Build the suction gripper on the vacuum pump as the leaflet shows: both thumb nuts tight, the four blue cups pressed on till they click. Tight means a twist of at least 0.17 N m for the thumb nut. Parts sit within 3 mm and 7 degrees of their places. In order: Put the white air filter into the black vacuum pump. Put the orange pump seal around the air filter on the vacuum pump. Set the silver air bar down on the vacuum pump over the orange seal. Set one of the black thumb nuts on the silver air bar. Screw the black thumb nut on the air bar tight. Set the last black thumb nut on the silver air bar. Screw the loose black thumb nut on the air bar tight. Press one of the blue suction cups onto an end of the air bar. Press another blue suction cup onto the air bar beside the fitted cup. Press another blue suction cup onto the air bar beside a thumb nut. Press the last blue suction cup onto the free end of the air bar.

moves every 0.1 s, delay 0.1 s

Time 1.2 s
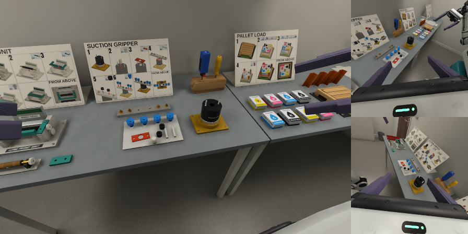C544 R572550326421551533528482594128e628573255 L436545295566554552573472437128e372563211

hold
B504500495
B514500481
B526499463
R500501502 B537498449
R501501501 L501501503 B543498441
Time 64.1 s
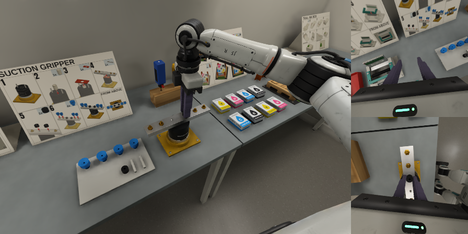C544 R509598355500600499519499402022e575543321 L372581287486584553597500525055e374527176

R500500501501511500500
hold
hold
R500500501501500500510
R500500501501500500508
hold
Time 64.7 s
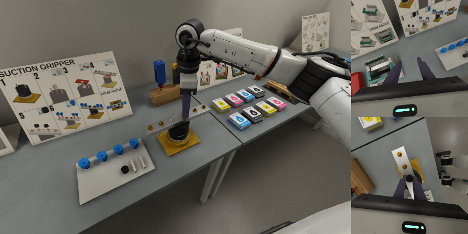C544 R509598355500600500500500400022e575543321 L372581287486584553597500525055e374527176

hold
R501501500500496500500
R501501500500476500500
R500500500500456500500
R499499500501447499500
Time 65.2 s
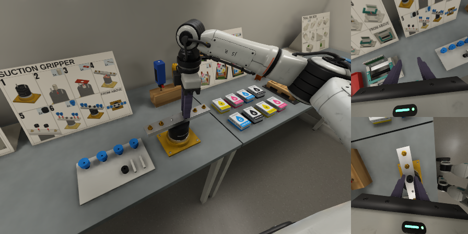C544 R510598355500600500525500403030e575543321 L372581287486584553597500525055e374527176

R499500500501446499500
R499500500500446500500
R500500500500445500500
R501500500500445500500
R501500500500446500500
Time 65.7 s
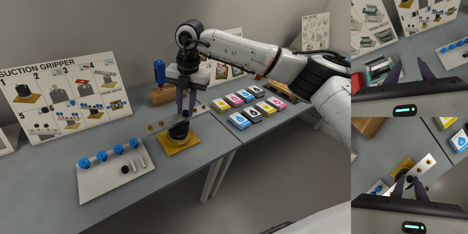C544 R509598355500600500596500473030e575542321 L372581287486584553597500525055e374527176

R500500500500446500500
R500500500501445500500
R500500500501445500500
R500500500500446499500
R500500500500446499500
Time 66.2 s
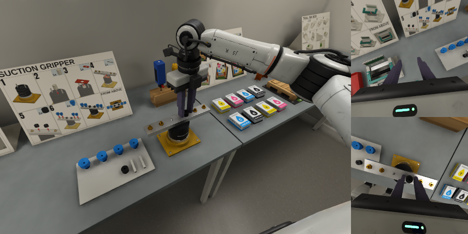C544 R509598355500600501571500570030e576542321 L372581287486584553597500525055e374527176

R500500500500446500500
R500500500500446500500
R500500500500445500500
R500500500500445500500
R500500500500446499500
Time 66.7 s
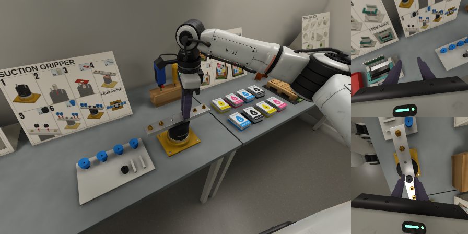C544 R509598355500600500475500597030e576541321 L372582287486584553597500525055e374527176

R499500500500446499500
R500500500500446500500
R500500500500445500500
R500500500500445500500
R500500500500446500500
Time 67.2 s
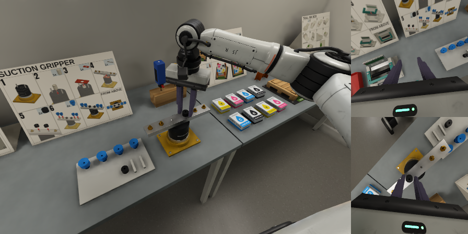C544 R509598355500600500404500527030e575541321 L372581287486584553597500525055e374527176

R500500500501446499500e501495500
R500500500501445499500
R500499500500449500500
R500500500500469500500
R500500500500490500500
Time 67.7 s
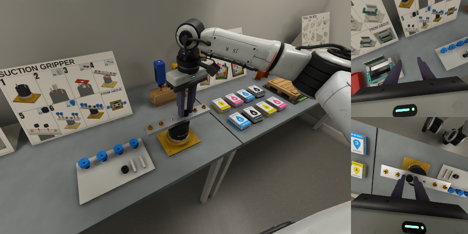C544 R509598355499600500423500436030e576539321 L372581287486584553597500525055e374527176

hold
R500500500
R500500500500500500486
hold
hold
hold
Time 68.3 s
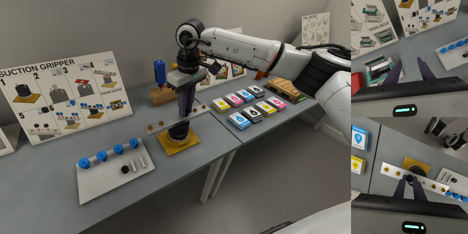C544 R509598355500600500426500433023e576539321 L372581287486584553597500525055e374527176

R500500500500504500500
R500500500500523500492
R500500500500544500500
R500501500500553500500
R500501500500554500500
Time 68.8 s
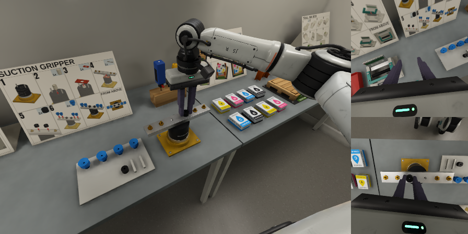C544 R509598355500600501404500472023e576540321 L372581287486584553597500525055e374527176

R499501499500554501500
R499501499500555501500
R499501499499555501500
R498501500500554501500
R498501500500554501500
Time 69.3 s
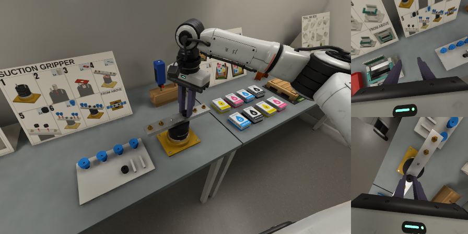C544 R510598355501600500428500569023e575540321 L372581287486584553597500525055e374527176

R498501500500554501500
R498501500500555501500
R498501501500555501500e503498499
R498501501501554501500
R498501501501554501500
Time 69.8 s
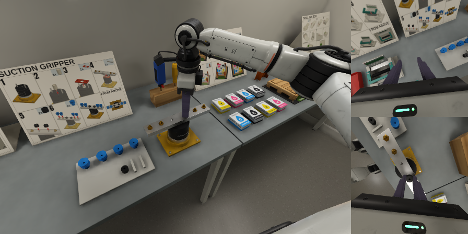C544 R510597355501600500524500597022e575540321 L372581287486584553597500525055e374527176

R498501501501555501500
R498501501501555501500
R499501502501554501500
R499501502501554501500
R499501502501555501500
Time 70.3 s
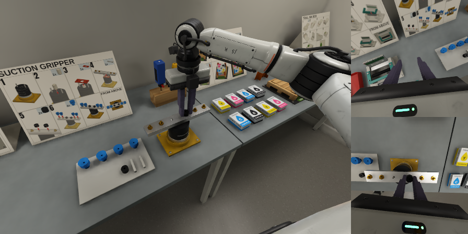C544 R510597355501600499596500529022e575541321 L372581287486584553597500525055e374527176

R499501502501555501500
R499501502501555501500
R500501502501555501500
R500501502501555501500
R500501502501554500500
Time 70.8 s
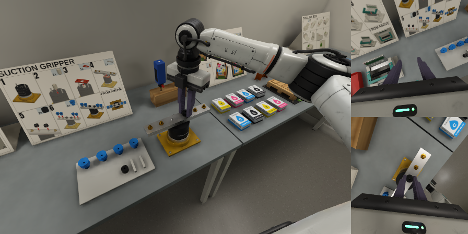C544 R509597355500600499572500431022e575542321 L372581287486584553597500525055e374527176

R500501502501554500500
R500501502501551500500
R500501501501532500500
R500501501501511500500
hold
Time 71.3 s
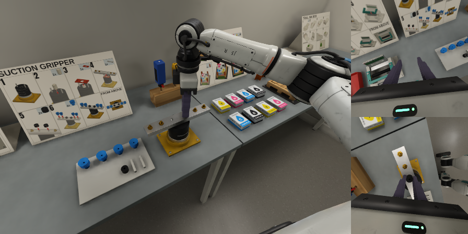C544 R509598355500600500501500400022e575543321 L372581287486584553597500525055e374527176

hold
R500501501501500500510
R500501501501500500508
hold
hold
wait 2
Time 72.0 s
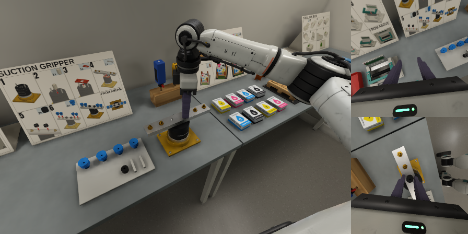C544 R509598355500600500500500400030e575543321 L372581286486584553597500525055e374527176

R500499500500487500500
R500500500500465500500
R500500500500451500500
R500500500500446500500
R500500500500445500500
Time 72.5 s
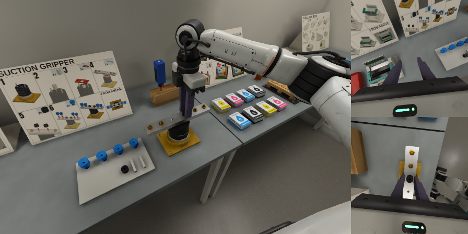C544 R509598355500600500553500415030e575543321 L372581287486584553597500525055e374527176

R500500500501445500500
R500500501501446500500e501496500
R500500500500446499500
R500500500500446499500
R500500500500445500500
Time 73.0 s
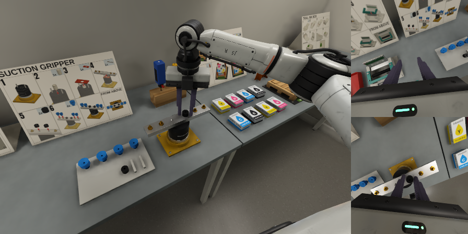C544 R509598355500600500600500504030e575542321 L372581287486584553597500525055e374527176

R500500500500445500500
R500500500500446500500
R500500500500446500500
R500500500500446500500
R500500500500445500500
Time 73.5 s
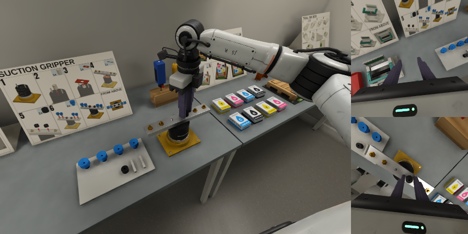C544 R509598355500600500547500588030e575541321 L372581287486584553597500525055e374527176

R500500500500445500500
R500500500501446500500
R500500500501446500500
R500500500500446499500
R500500500500445499500
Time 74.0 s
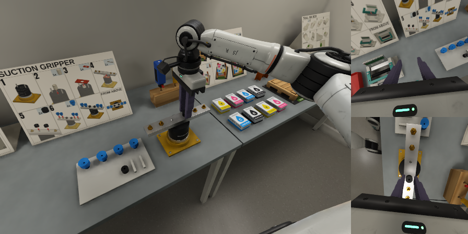C544 R509598356500600501447499585030e576541321 L372581287486584553597500525055e374527176

R500500500500445500500
R500500500500446500500
R500500500500446499500
R500499500500445499500
R500499500500445500500
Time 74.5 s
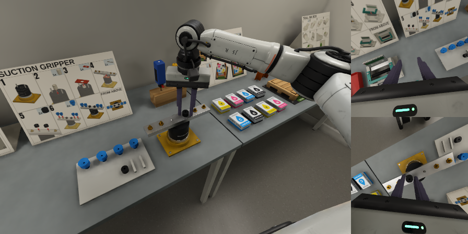C544 R509598355500600500400500496030e576541321 L372581287486584553597500525055e374527176

R500500500500446500500
R500501500500458499500
R500500500500480499500
R500500500
hold
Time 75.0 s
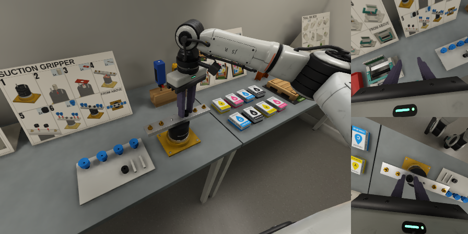C544 R509598355500600500426500433030e575540321 L372581287486584553597500525055e374527176

hold
R500500500500500500486
hold
hold
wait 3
R500500500500512500492
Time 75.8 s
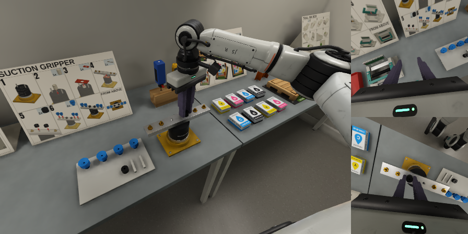C544 R509598355500600500426500433023e575540321 L372581287486584553597500525055e374527176

R500500500500534501500
R500500500500548501500
R500500500500552500500e501496500
R500500500500552500500
R500500500500552501500
